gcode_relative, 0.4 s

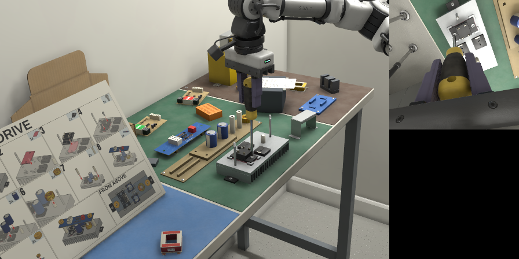R 602 215 200, 0 0 -100, 98 18 0, 31. Base. Camera -306 831 697, 79 -41 -46, -49 -87 -7

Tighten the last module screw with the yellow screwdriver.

G91 G1 X0.1 Y-0.1 Z-1.2 A0.0 B-0.1 C2.3 S21.8
